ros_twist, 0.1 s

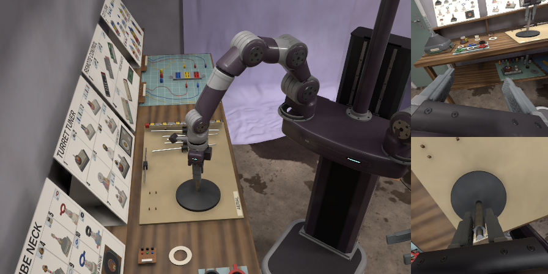R 414 -365 117, -2 0 -100, -90 -45 2, 27. L 314 294 113, 67 -71 -22, -73 -59 -35, 94. Base. Camera 1255 293 1075, -64 -48 -60, -60 80 1

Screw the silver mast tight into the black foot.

right_twist: {linear: {x: -0.003, y: -0.003, z: 0.001}, angular: {x: 0.02, y: 0.04, z: 1.04}}
right_gripper: {position: 0.027}
left_twist: {linear: {x: 0.000, y: 0.000, z: 0.000}, angular: {x: 0.00, y: 0.00, z: 0.00}}
left_gripper: {position: 0.094}
cmd_vel: {linear: {x: 0.000, y: 0.000}, angular: {z: 0.00}}
